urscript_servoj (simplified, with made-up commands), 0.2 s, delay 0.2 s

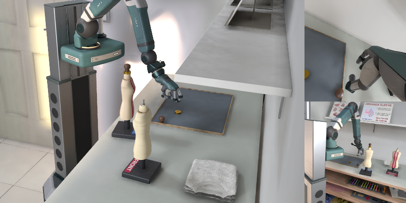R joints -8 39 124 -22 11, 561 89 128, 4 12 -99, 100 -1 4, 25, tips 16 19 106, 16 75 107, 7 44 74. Torso joints 730. Base. Camera 1542 -1178 861, -60 68 -42, 74 67 3
servoj([-0.1336, 0.6721, 2.1634, -0.3849, 0.1854])
rq_move(187)
set_thumb([0.016, 0.019, 0.106])
set_index([0.016, 0.075, 0.107])
set_middle([0.007, 0.044, 0.074])
set_torso([0.730])
set_base([0.000, 0.000, 0.0000])

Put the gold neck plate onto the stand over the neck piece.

servoj([-0.3117, 0.7997, 2.1563, -0.4987, 0.1166])
set_index([0.016, 0.075, 0.108])
set_middle([0.007, 0.044, 0.073])
set_base([0.000, 0.000, 0.0001])
